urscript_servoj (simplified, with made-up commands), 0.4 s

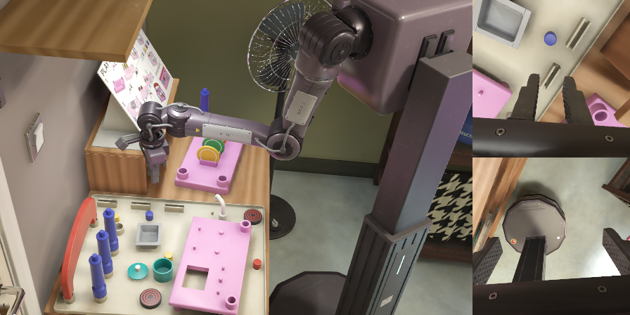R joints 121 44 -112 120 -79 18 164, 410 -169 1220, 0 0 -100, 0 -100 0, 110. L joints 5 5 47 87 12 -94 23, 353 538 936, 2 -1 -100, 99 -14 2, 25. Torso joints 935. Base. Camera -754 1027 1995, 64 -45 -63, -53 -85 7
right: servoj([2.1050, 0.7753, -1.9541, 2.1016, -1.3834, 0.3226, 2.8553])
right: rq_move(0)
left: servoj([0.0944, 0.0912, 0.8151, 1.5101, 0.2037, -1.6366, 0.4036])
left: rq_move(197)
set_torso([0.935])
set_base([0.000, 0.000, 0.0000])

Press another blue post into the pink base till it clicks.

left: servoj([0.1661, 0.2699, 0.9691, 1.3304, 0.2475, -1.6449, 0.4298])
left: rq_move(125)
set_base([0.000, 0.000, -0.0006])
